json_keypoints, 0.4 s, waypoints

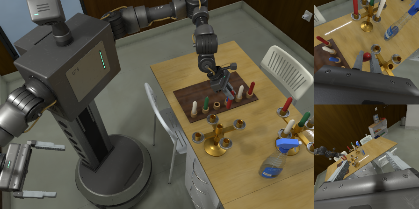R 391 -398 579, 80 52 -30, 49 -86 -16, 110. L 640 318 275, 64 8 -77, 12 -99 -1, 19. Camera 792 -488 1195, -36 51 -78, 86 51 -6
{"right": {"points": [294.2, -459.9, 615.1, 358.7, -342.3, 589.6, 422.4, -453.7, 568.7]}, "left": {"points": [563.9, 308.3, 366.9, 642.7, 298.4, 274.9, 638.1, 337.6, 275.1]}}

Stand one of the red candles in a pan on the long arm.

{"right": {"points": [294.6, -460.2, 614.9, 359.1, -342.7, 589.3, 422.8, -454.1, 568.4]}, "left": {"points": [643.3, 214.6, 371.6, 721.1, 207.7, 280.0, 720.3, 227.7, 280.0]}}
